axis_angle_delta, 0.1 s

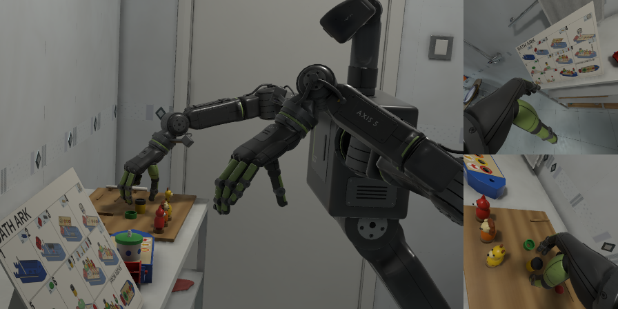R 498 -375 55, 1 -1 -100, 87 50 0, 52, tips 15 13 125, 24 81 126, 7 79 126, -10 40 66, -21 39 60. L 296 400 268, -1 0 -100, -94 -35 0, 96, tips 15 12 123, 21 -106 124, 4 -106 125, -13 -107 122, -28 -104 102. Base. Camera 456 1646 613, -10 -97 -21, -99 8 6

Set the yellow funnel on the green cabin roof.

right position: 0.0 0.0 -0.8; rotation: 0.49 -0.87 0.07 0.1; gripper: 4.8; thumb: 0.0 0.2 0.0; index: 0.0 -0.5 0.0; middle: -0.1 -0.3 0.0; ring: 0.0 0.0 -0.1; little: 0.0 0.0 0.0
left position: 0.0 0.0 0.0; rotation: -0.76 0.64 0.13 0.1
